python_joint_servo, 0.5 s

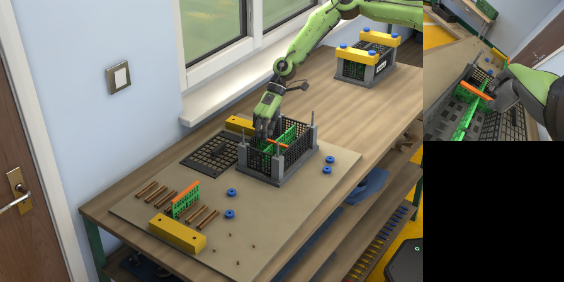R joints -48 102 74 16 100, 459 -591 125, 9 -2 -100, 100 3 9, 22, tips 15 29 125, 24 66 125, 6 66 126, -10 40 66. Torso joints 762. Base. Camera 1614 209 1037, -62 -56 -55, -64 77 -6
arm.servo_j([-0.834, 1.785, 1.298, 0.271, 1.751])
arm.gripper.move(0.022)
arm.move_thumb(0.015, 0.029, 0.125)
arm.move_index(0.024, 0.066, 0.125)
arm.move_middle(0.006, 0.066, 0.126)
arm.move_ring(-0.010, 0.040, 0.066)
torso.move(0.762)
base.move(0.000, 0.000, 0.000)

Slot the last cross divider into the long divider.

arm.servo_j([-0.831, 1.787, 1.290, 0.288, 1.753])
arm.move_thumb(0.015, 0.028, 0.125)
arm.move_index(0.024, 0.065, 0.126)
arm.move_ring(-0.010, 0.040, 0.065)
torso.move(0.820)
